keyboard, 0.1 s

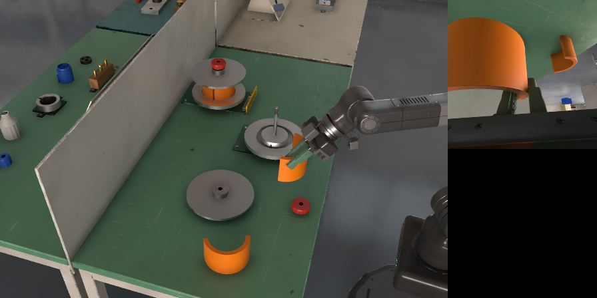R 172 834 913, -69 71 -13, 18 0 -98, 15. Base. Camera 1033, 0 66 76, 100 0 0

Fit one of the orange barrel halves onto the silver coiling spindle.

> d4 r2 w22 q1 x15
